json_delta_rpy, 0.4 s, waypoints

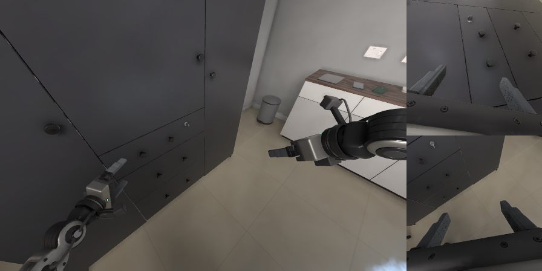R 424 -207 321, 56 26 -79, 42 -91 0, 94. L 384 327 179, 97 -5 -24, -23 21 -95, 100. Base. Head 6 42. Camera 123 8 623, 74 7 -67, 10 -100 0

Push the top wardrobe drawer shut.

{"done": true}
